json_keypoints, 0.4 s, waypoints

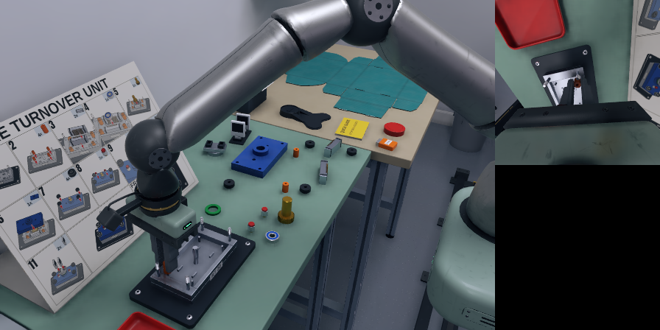R 535 383 914, 0 0 -100, 99 -14 0, 13. Base. Camera 157 808 1467, 39 -74 -54, -88 -48 1
{"arm": {"points": [535.4, 382.9, 1034.2, 519.2, 385.2, 914.2, 551.7, 380.6, 914.2]}, "base": [0.0, 0.0, 0.000]}

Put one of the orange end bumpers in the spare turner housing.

{"arm": {"points": [535.4, 382.9, 1025.3, 525.5, 384.5, 905.3, 545.7, 381.6, 905.3]}, "base": [0.0, -0.2, 0.000]}
